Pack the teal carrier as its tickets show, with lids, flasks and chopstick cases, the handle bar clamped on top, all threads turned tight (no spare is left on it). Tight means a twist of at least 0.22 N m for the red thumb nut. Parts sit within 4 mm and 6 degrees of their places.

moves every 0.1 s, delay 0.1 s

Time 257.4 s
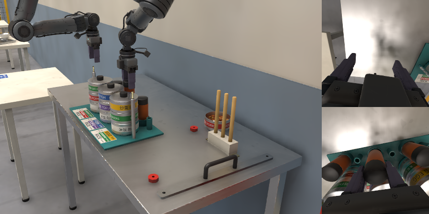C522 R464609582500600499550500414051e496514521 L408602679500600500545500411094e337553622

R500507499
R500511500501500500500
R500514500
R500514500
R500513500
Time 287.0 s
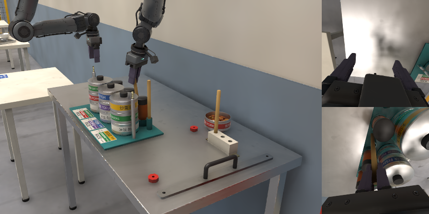C522 R469600570479597512450500413014e495497498 L408602679500600500545500411094e337553622

hold
hold
R500496500
R501487499500500501500
R506477496500499500500
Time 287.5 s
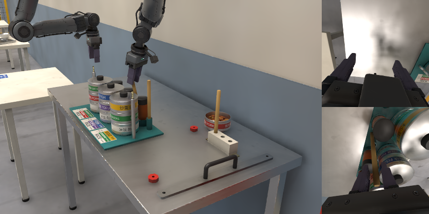C522 R469599570479597512450500413030e495496498 L408602679500600500545500411094e337553622

R516468489500496499500
R527469482500495498500
R538483475500493496500
R544496471500492496500
R546501470499492496500
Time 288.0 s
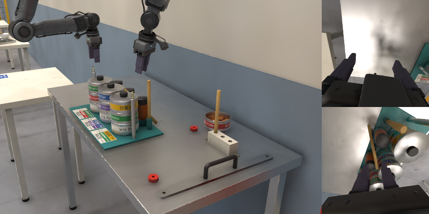C522 R481586563481598511457502410030e492487488 L408602678500600500545500411094e337553622

R547501469499491495500e494491490
R547502470499491495500e496491493
R547502470499492496500
R546502470499492496500
R546501469499491495500
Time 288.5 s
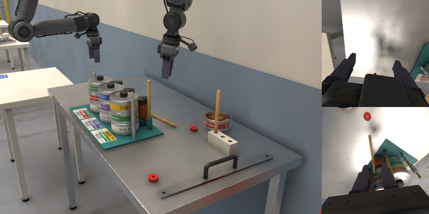C522 R510587544487599507474504403030e488483482 L408602679500600500545500411094e337553622

R546501469498491495500
R546502470498492496500
R546502471498492496500
R545502471498491496500
R544502471499491496500e509497512
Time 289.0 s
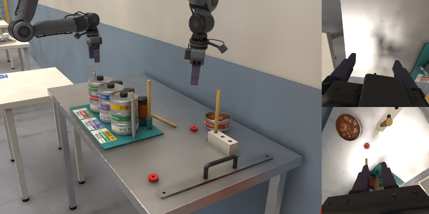C522 R536588527494600503491502400030e490483485 L408602678500600500545500411094e337553622

R538501475499493496500
R528500482498495497500
R516501489499497498500
R507501496
hold
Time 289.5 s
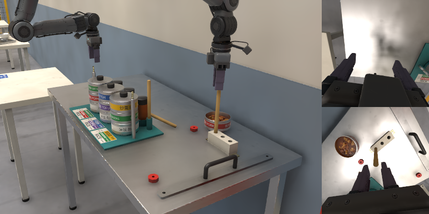C522 R551588517499600501501501400030e493482489 L408602679500600500545500411094e337553622

hold
hold
R500500500499500500500
R501501500499500499500
R501506500499500499500
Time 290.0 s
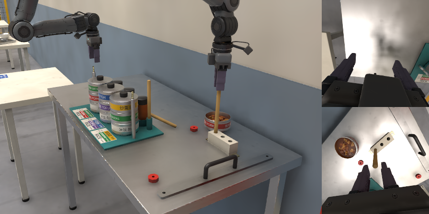C522 R551588517499600500501500400030e494482489 L408602678500600500545500411094e337553622

R500512500
R500519500
R500523500
R499523500
R500521500500500500470
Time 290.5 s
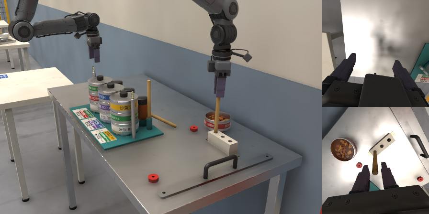C522 R552596517500600499501499400030e495486492 L408602678500600500545500411094e337553622

R500517500
R500511500
hold
R500501500
hold
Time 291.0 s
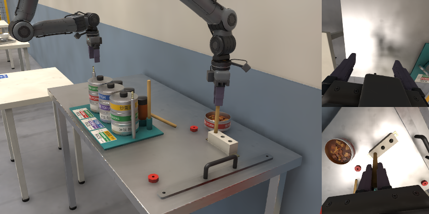C522 R552604517500600499501499400014e496490495 L408602679500600500545500411094e337553622

hold
R500490500
R500477500
R501463499
R500455501
R497454508
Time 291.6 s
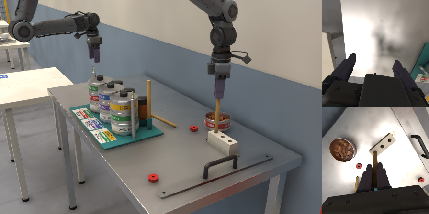C522 R552594517500600499501499400013e494486491 L408602679500600500545500411094e337553622

R494459518
R489475533e502488503
R485491545e507494512
R481499549e508499515
R478500548e508502515
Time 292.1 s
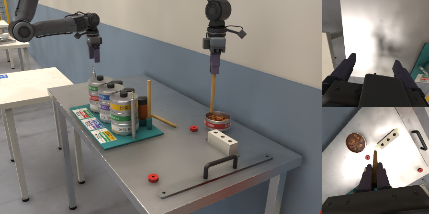C522 R547577530500600499501499400013e494478490 L408602678500600500545500411094e337554622

R477501547e509502517
R474502546e509502518
R472502544e508503518
R469503542e508504519
R467503540e506504517
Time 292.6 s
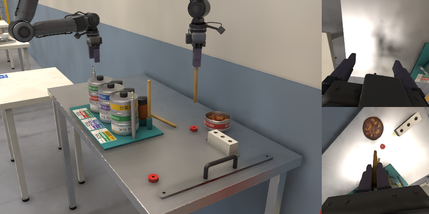C522 R533578556500600499501499400013e499479499 L408602679500600500545500411094e337554622

R464503537e507505520
R462503535e506504519
R460503534501499500500e506505521
R458503530e505506520
R456503527e505505523
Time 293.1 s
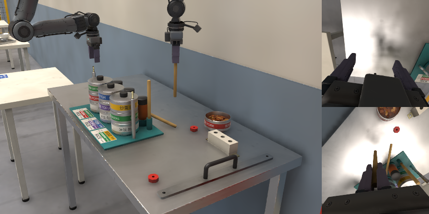C522 R513579577500600500502500400013e503482511 L408602679500600500545500411094e337553622

R454503524e505504525
R452502521e505498527
R452502518e504498529
R451503516e503497533
R449504513e501499537
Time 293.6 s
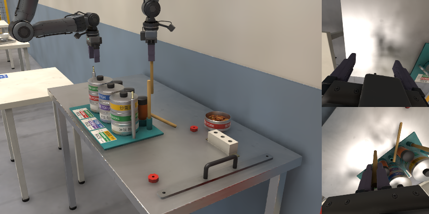C522 R487581590500600500502500400013e505483526 L408602679500600500545500411094e337554622

R450504511e499504537
R453508508
R457511506
R469512503
R481511501
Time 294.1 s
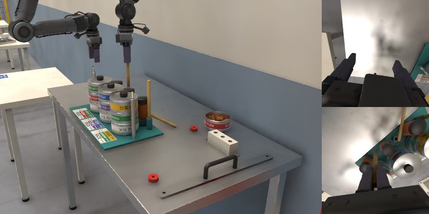C522 R460585595500600500502500400013e504487545 L408602678500600500545500411094e337554622

R492506501
R498501501
hold
hold
R501504501
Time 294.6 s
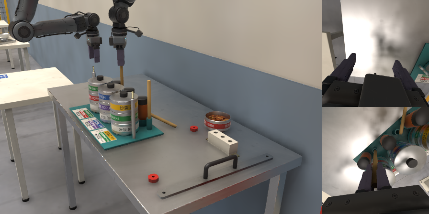C522 R455588596500600500502500400013e503490549 L408602678500600500545500411094e337554622

R502508501
R501513501
R500517500
R500519500
R500519500
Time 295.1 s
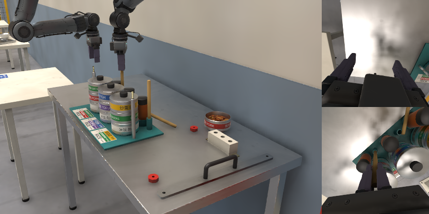C522 R455594596500600500502500400013e503494549 L408602679500600500545500411094e337554622

R500517500
R500515500
R500511500
R500506500
Re500498501
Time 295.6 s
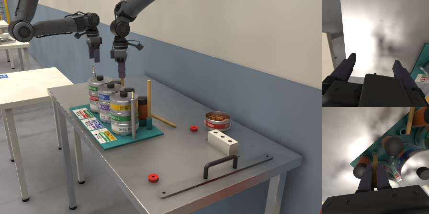C522 R455602596500600500502500400013e501500549 L408602679500600500545500411094e337554622

R500501500
hold
R500501500
R500500500
hold
hold
hold
R500500500500500500517
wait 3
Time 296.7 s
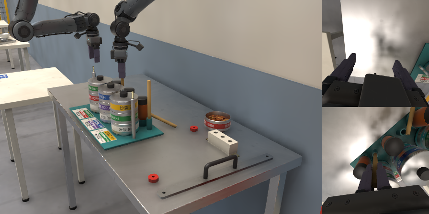C522 R455602596500600500502500400013e501499549 L408602678500600500545500411094e337553622

hold
hold
R500499500
R500491500
R500480500
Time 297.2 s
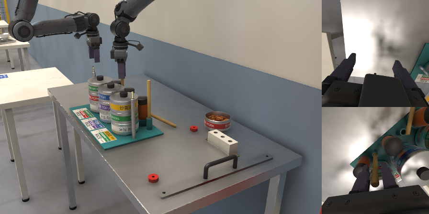C522 R455602596500600500502500400030e501499549 L408602679500600500545500411094e337553622

R501466499500501500500
R502455498e507465500
R509453492500504500500e508453494
R517458483500507500500e507458477
R526473472499511500500e507474456
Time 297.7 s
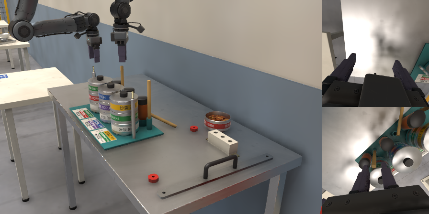C522 R458580594500600501497501400030e504484547 L408602679500600500545500411094e337553622

R533490464499516501500e503487441
R535499459500518501500e497493433
R533501457500517500500
R531500456500517500500
R530500455500518500500
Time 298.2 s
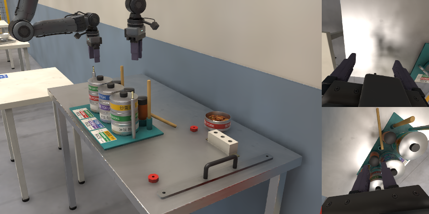C522 R476576572499600500467500405030e504475515 L408602678500600500545500411094e337553622

R528500453499518499500
R526501452499518500500
R523501451500518500500
R521502450500518499500
R518510452500517500500
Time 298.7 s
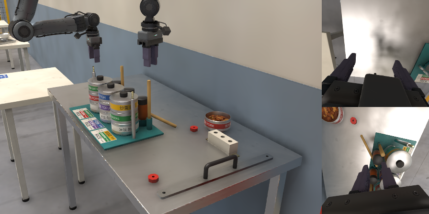C522 R490576546500600500437500423030e489476482 L408602678500600500545500411094e337553622

R516520454500516500500
R513529458499514500500
R510535462499513500500
R508538463500512499500
R507538462500512499500
